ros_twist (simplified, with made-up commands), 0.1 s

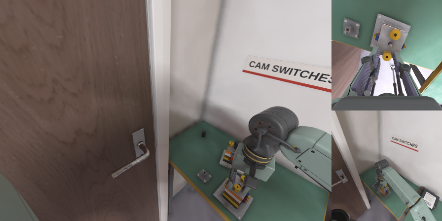R 549 -21 116, 0 0 -100, 1 -100 0, 28. Base. Camera 231 48 547, 70 45 -55, 54 -84 0

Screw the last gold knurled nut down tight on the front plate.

twist: {linear: {x: 0.000, y: 0.000, z: 0.000}, angular: {x: 0.00, y: 0.00, z: 2.07}}
gripper: {position: 0.028}
cmd_vel: {linear: {x: 0.000, y: 0.000}, angular: {z: 0.00}}
